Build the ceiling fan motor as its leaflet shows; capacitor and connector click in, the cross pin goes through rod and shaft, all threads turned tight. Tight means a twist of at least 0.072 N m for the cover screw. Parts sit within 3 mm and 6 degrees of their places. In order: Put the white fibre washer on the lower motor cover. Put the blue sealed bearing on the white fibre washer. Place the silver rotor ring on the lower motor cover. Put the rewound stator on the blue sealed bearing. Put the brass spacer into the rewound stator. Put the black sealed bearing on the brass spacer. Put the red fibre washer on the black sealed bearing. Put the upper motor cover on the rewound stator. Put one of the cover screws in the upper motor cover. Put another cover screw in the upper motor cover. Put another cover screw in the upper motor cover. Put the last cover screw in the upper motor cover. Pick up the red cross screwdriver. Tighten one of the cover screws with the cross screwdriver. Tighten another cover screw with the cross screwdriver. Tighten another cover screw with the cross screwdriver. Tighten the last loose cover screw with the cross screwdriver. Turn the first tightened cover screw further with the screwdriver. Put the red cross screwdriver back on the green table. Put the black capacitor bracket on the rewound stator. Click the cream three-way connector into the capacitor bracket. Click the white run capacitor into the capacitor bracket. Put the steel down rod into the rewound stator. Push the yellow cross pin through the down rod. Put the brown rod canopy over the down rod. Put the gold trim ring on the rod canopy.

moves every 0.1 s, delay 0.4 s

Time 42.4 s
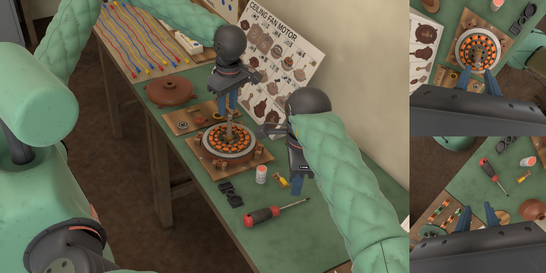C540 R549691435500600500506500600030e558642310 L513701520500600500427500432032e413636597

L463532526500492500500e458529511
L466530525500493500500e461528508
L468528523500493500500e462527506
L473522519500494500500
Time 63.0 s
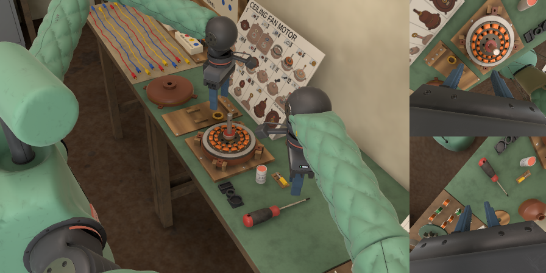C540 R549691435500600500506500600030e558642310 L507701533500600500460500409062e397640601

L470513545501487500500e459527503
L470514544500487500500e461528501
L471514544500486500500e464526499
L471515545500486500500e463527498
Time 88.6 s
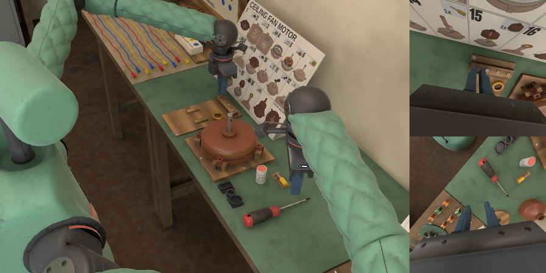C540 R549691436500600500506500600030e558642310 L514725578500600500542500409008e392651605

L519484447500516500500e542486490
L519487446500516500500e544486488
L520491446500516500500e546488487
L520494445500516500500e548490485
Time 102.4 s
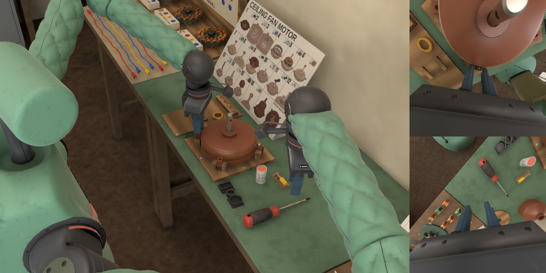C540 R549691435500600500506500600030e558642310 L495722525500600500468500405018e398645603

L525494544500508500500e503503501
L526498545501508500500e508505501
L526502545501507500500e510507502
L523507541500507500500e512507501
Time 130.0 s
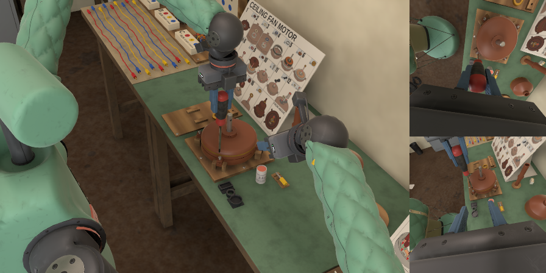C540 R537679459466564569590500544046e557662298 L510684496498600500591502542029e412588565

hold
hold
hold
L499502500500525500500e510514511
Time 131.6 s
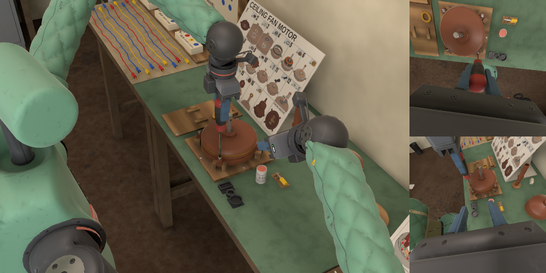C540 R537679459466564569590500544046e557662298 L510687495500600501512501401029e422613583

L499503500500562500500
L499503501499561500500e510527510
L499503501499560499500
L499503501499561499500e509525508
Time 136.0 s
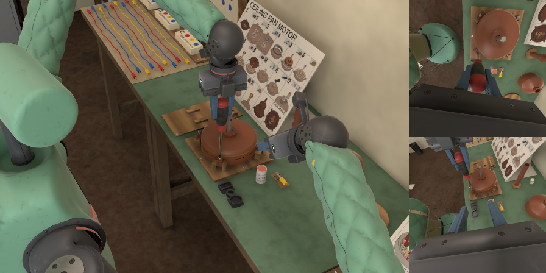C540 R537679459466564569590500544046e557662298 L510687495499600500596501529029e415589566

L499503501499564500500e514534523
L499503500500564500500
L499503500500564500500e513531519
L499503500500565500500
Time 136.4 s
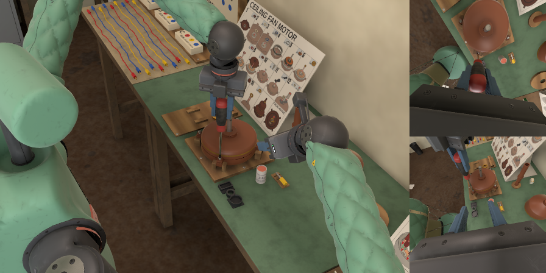C540 R537679460466564569590500544046e557662298 L510687495499600501589502454029e418600575

L499503501499562500500e511530517
L499503501499563499500
L499503501499562499500e510528514
L499503500500562499500
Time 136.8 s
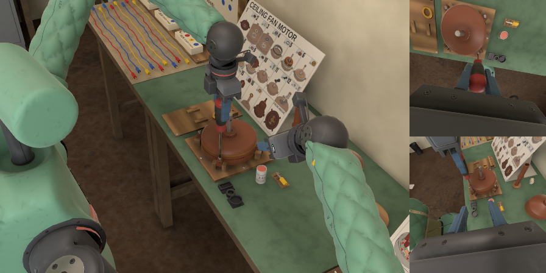C540 R537679459466564569590500544046e557662297 L510687495499600502521502402029e422611582

L499503500500561499500e510526511
L499503500500562499500
L499503501499562499500e508527510
L499503501499562499500
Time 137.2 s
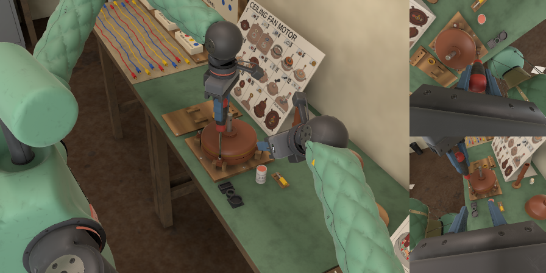C540 R537679459466564569590500544046e557662297 L510687495500600501439501420029e425621588

L499503501499561499500e508526509
L499503501500563499500
L499503500499562499500e509525507
L499503501499562499500
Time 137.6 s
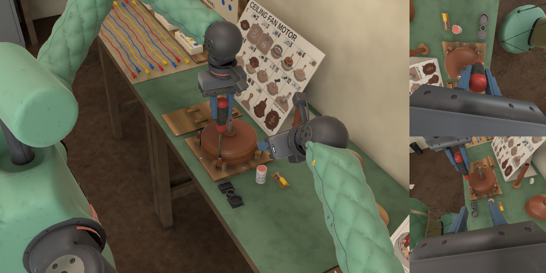C540 R537679459466564569590500544046e557662297 L510687495500600500400500493029e428630591

L499504501499561499500e509525506
L499504501499561499500e508524506
L499502500499551499500e508520504
L499497500499525499500
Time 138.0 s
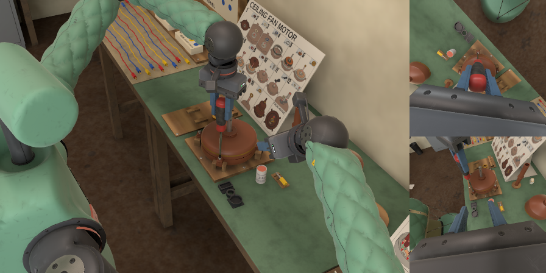C540 R537679459466564569590500544046e557662297 L510687495499600499430500571029e431639593

L499494500499495499500
L499494500500467498500e495491499
L498496500500449498500e493485497
L498497500500441499500e493482496
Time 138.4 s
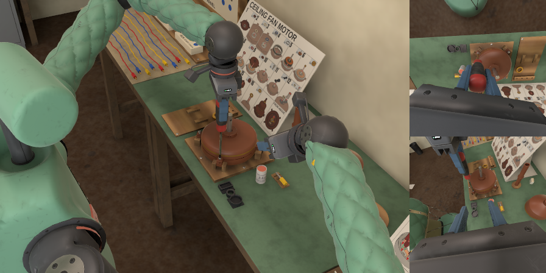C540 R537679460466564569590500544046e557662297 L510687495499600499487501599029e434644594

L498498501500440500500
L499499501500440500500e496482494
L499499500500440500500
L499498500500440500500e496480492
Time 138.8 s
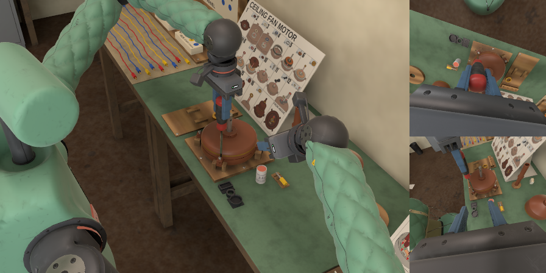C540 R537678459466564569590500544046e557662297 L510686495501600499432502573029e430638593

L498499500500440500500
L499498500500439500500e495479491
L499499500500439500500
L499498501500440499500e496478489
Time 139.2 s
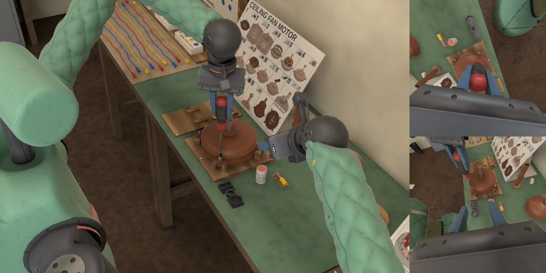C540 R537679459466564569590500544046e557662297 L510686495501600500400501497029e428630591

L499498501501440499500
L498498501500440500500e496477488
L499499500500439500500
L499498501500439500500e496476486
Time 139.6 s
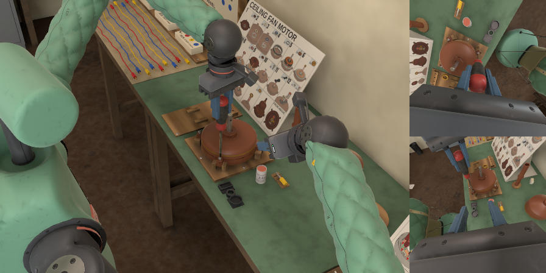C540 R537679459466564569590500544046e557662297 L510686495501600500437501422029e424621587

L499498500500439499500
L498498500500439499500e495475483
L498499501500440500500
L498498501500440500500e496474480
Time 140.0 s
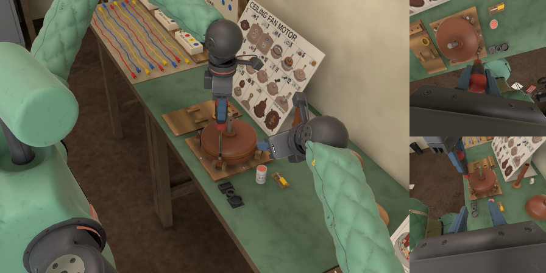C540 R537679459466564569590500544046e557662297 L510686495500600501517501401029e421610582

L499499501500439500500
L499498500501440500500e495470475
L498500500500449500500
L498504500500471499500e503493492
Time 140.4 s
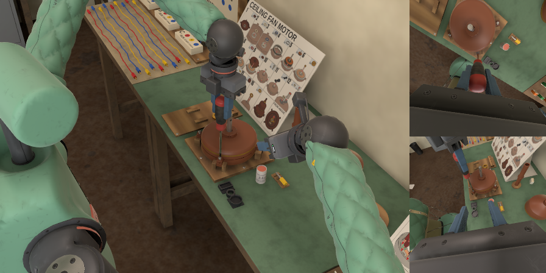C540 R537679459466564569590500544046e557662297 L510686495499600501586501449029e418600575

L498507501500490499500e509507504
L499505502500499500500e510509506
L499503501
hold
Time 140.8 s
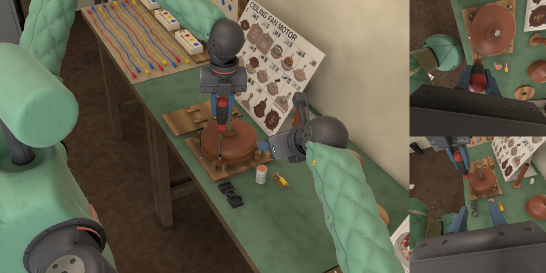C540 R537679459466564569590500544046e557662297 L510686495499600500599501514029e415590567

hold
L499503500500525500500
L499504500500550500500e514528521
L499504501499564500500e515535525
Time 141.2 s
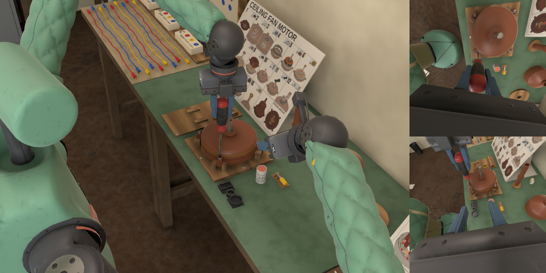C540 R537679460466564569590500544046e557662298 L510687496499600500599501515029e416592569

L499504501499565500500e514535524
L499504501499565500500e514534522
L499504500500564499500e514532520
L499504500500562499500e513531518
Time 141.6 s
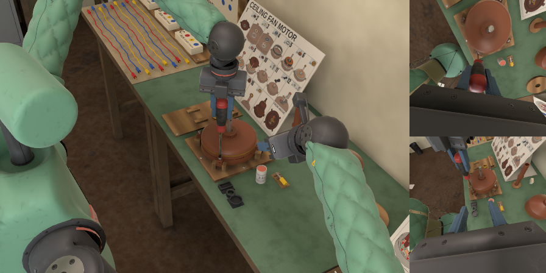C540 R537679459466564569590500544046e557662298 L510687495498600501592502462029e418599574

L499504500500562499500e512531517
L499504501499563500500e511531516
L499504501499561499500e510529514
L499504501500561499500e510529513
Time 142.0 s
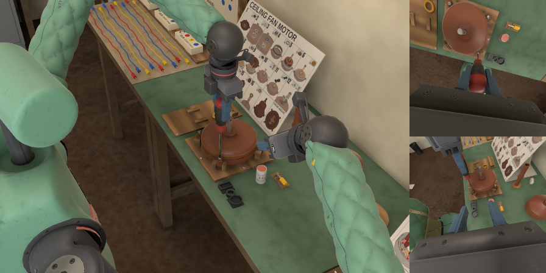C540 R537679459466564569590500544046e557662297 L510687495500600502530502404029e422611582

L499504500500561499500e511529512
L499504500500561499500e511528511
L499504501499561499500e509528511
L499504501499561499500e509527510
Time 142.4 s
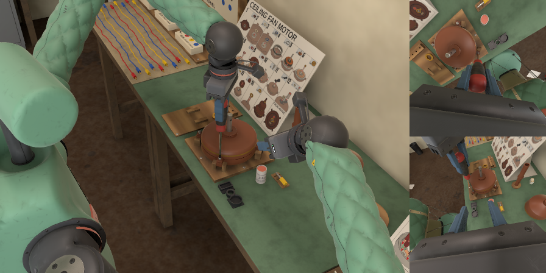C540 R537679459466564569590500544046e557662297 L510687495500600501446501416029e425621587

L499504501499562499500e509528509
L499504500499562499500e510527508
L499504500499561499500e509527508
L499504501499561499500e508526508
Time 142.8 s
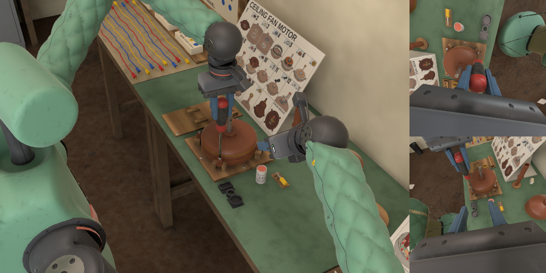C540 R537679459466564569590500544046e557662297 L510687495500600500401500484029e428630591

L499504501499561499500e508526507
L499504501499561499500e508527507
L499504500499562499500e509526506
L499503501499554499500e508524505
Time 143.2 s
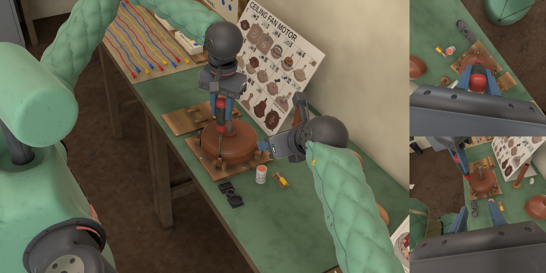C540 R537679459466564569590500544046e557662297 L510687495499600500423500564029e431638593

L499498501
L499495501499499499500
L499494500500469498500e496491499
L499495499500450498500e493483497
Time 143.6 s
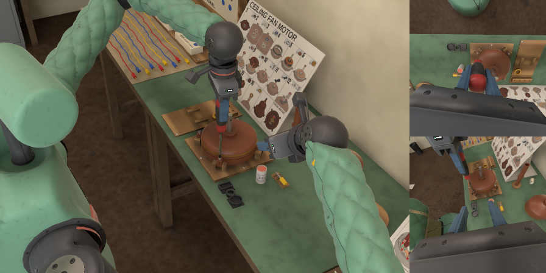C540 R537679459466564569590500544046e557662297 L510687495499600500494500600029e434645594

L498497500500442499500e493483497
L498499500500440500500e495484496
L499499500500440500500
L499499500500441500500e496483494
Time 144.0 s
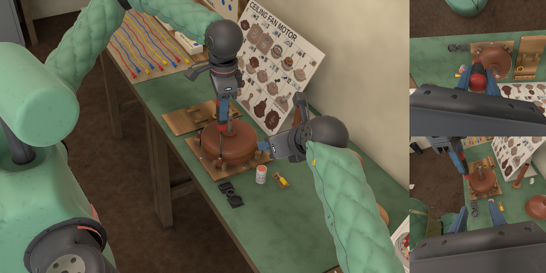C540 R537679459466564569590500544046e557662297 L510686495501600499463501593029e432642594

L499498501500439500500
L498498500500441500500e495480493
L499499500500440500500
L499498500500439499500e496479491
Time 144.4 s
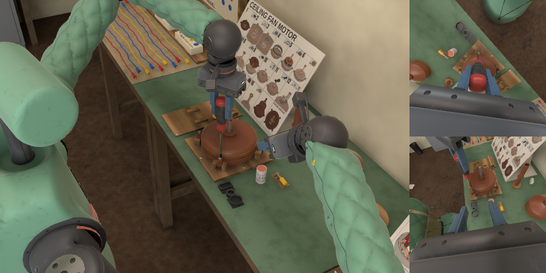C540 R537679459466564569590500544046e557662297 L510686495501600499406501533029e429634592

L499499501500439499500
L498498501500439500500e495478489
L499499500500440500500
L499498500500440500500e497476487
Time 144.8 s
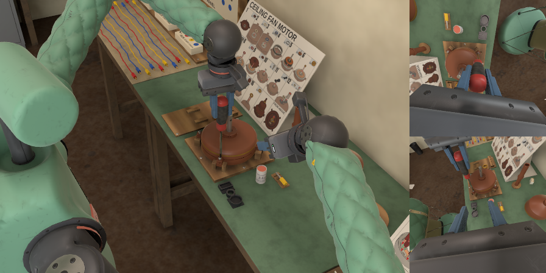C540 R537679459466564569590500544046e557662297 L510686495501600500413501451029e426626589

L499498500500439500500
L498498501500439500500e496476486
L498499501500440500500
L499498501501440499500e495475483
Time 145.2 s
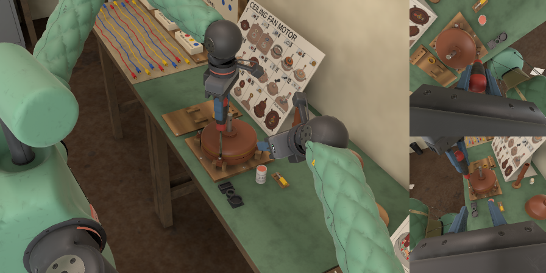C540 R537679459466564569590500544046e557662297 L510686495501600501480501402029e423616585

L499498501501439499500e496474481
L499498500500441499500e495474480
L498498500500440500500
L498500501500446500500e497477480
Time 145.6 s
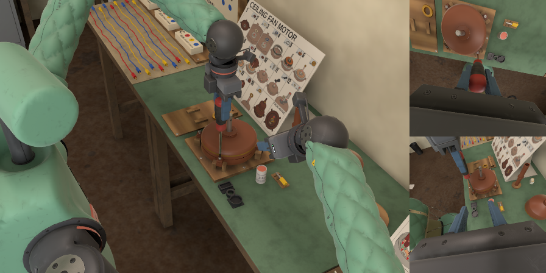C540 R537679459466564569590500544046e557662297 L510686495499600501562501421029e420605579

L498504501500468500500
L499507501
L499505501
L499504500500500499500
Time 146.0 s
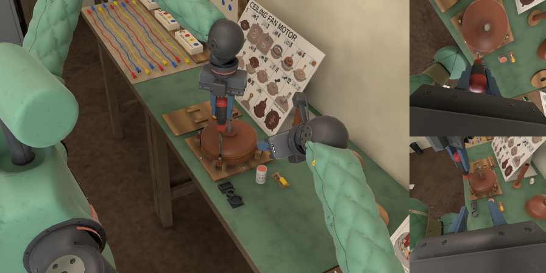C540 R537679459466564569590500544046e557662297 L510686495498600500600502491029e416594570

hold
hold
L499504500500525500500e510516512
L499504501499550500500e514528521
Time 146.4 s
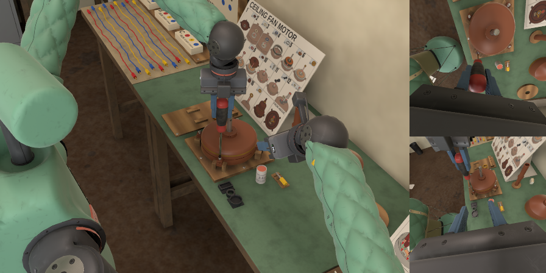C540 R537679459466564569590500544046e557662298 L510687495499600500600501501029e416593569

L499504501499564500500e515535526
L499504501499565500500e514535524
L499504500499565499500e514534522
L499504500500564499500e514533520
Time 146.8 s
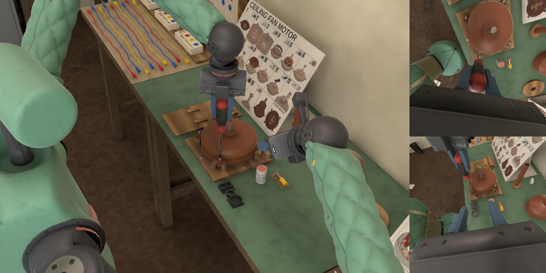C540 R537679459466564569590500544046e557662298 L510687495498600501595502470029e418597572

L499504500500563499500e513532518
L499504501500562499500e512531515
L500504501499563499500e511530515
L500504501499562499500e511530514
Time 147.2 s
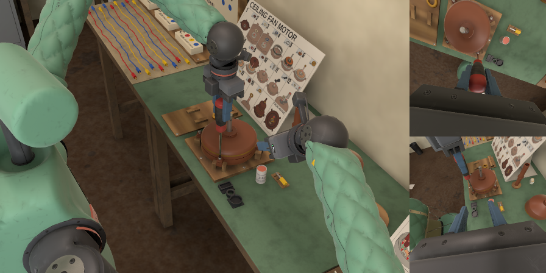C540 R537679459466564569590500544046e557662297 L510687495499600501536502407029e422609581

L499504500500562499500e511530513
L499504500500561498500e509529512
L499504500499562499500e509528512
L500504501499561499500e509528511
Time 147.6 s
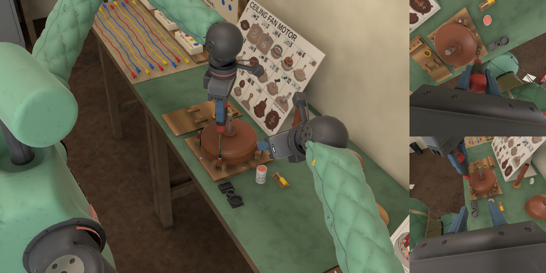C540 R537679459466564569590500544046e557662297 L510687495500600501453501412029e425619586

L499504501499561499500e509528510
L499504501499562498500e508529510
L499504500499562498500e508527509
L499504500499561498500e509526507
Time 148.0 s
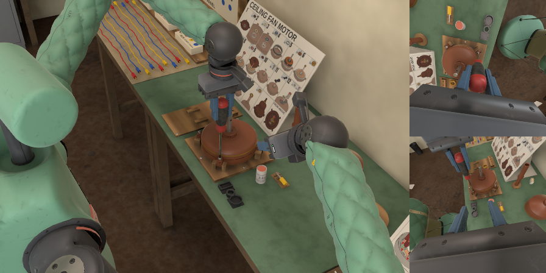C540 R537679459466564569590500544046e557662297 L510687495500600500403500477029e428628590

L500504500499561499500e510527507
L500504501498562499500e508528507
L499504501498562499500e508527506
L499504501498562498500e507526506
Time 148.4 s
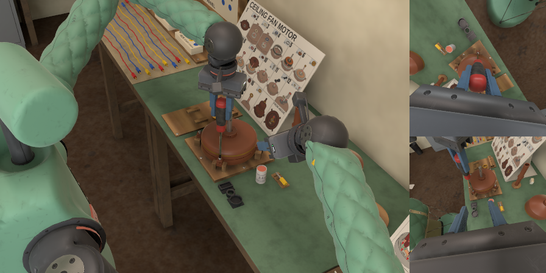C540 R537679459466564569590500544046e557662297 L510687495500600500418500558029e431636593

L499503500499554499500e508523505
L499499500499528499500
L499495500499499499500
L499495500499469498500e495493500
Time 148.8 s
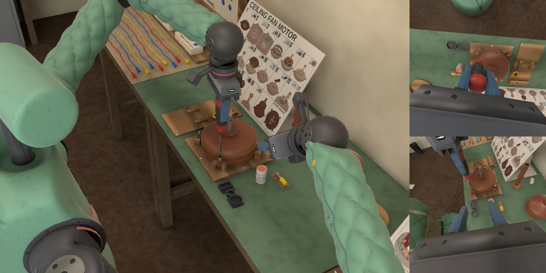C540 R537679459466564569590500544046e557662297 L510687495499600499490500600029e434644594

L499495500500450498500e493485498
L498497500500441499500e493483497
L498499500500439500500
L499499500500439500500e495483495
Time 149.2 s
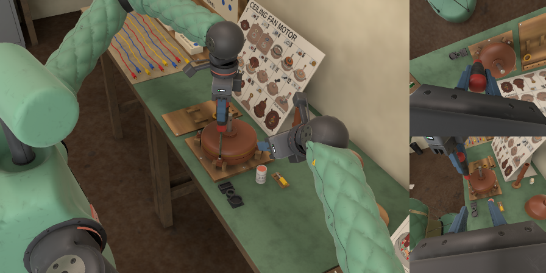C540 R537679460466564569590500544046e557662297 L510687495499600499497501600029e434645594

L499499500500440500500
L499498500500440499500e494480494
L498498500500439499500
L498498500500440500500e496479492
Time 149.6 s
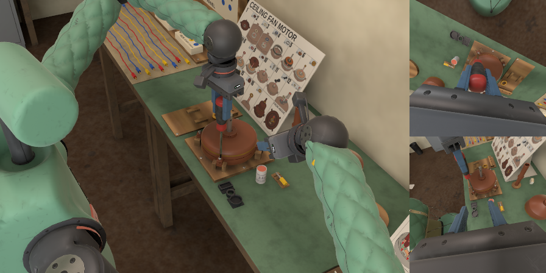C540 R537679459466564569590500544046e557662297 L510686495501600499423501564029e430637593

L499499501500439500500
L500498501500440500500e496479490
L499498501500440500500
L499498500500439500500e496478489
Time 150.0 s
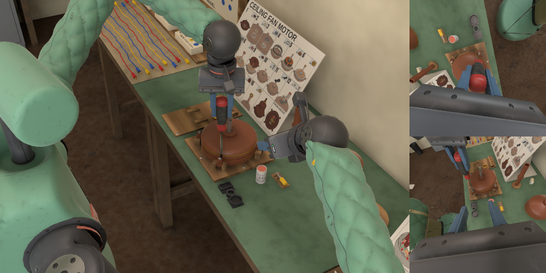C540 R537679459466564569590500544046e557662297 L510686495501600500401501484029e427628590

L498499500500440500500
L498499500500439500500e496476487
L498499501500439500500
L499498501501440499500e496475485
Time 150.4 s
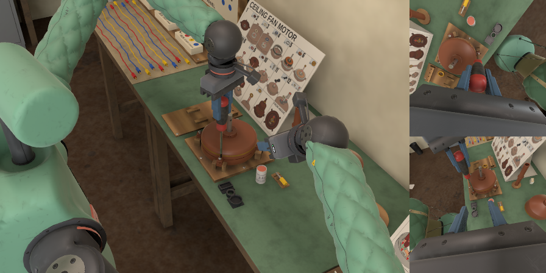C540 R537679459466564569590500544046e557662297 L510686495501600501447501415029e424619586

L499498501501440499500e497475483
L499498500500440500500e496474482
L499498500499440500500
L499498501500441499500e496475480
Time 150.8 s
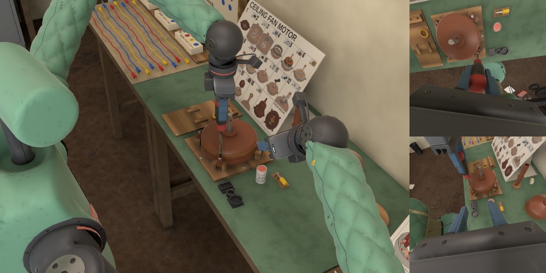C540 R537679459466564569590500544046e557662297 L510687495500600501530501405029e421609581

L498500501501447499500
L498504500500468500500
L498507501500488500500
L499505501
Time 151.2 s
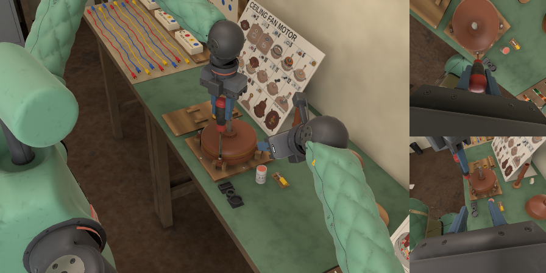C540 R537679459466564569590500544046e557662297 L510686495499600500592501460029e417597573

L499504501
hold
hold
L499504500500525499500e509514509
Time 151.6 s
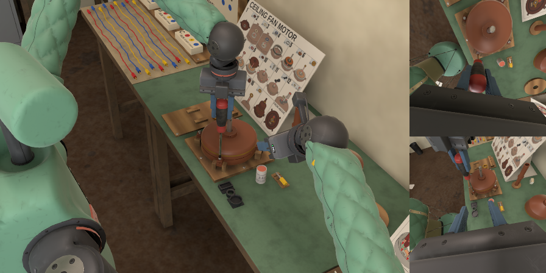C540 R537679459466564569590500544046e557662298 L510687495499600501599501488029e417594570

L499504500500550499500e513527519
L499504501499563500500e514534524
L500504501499564500500e514535524
L499504501499564499500e513534521
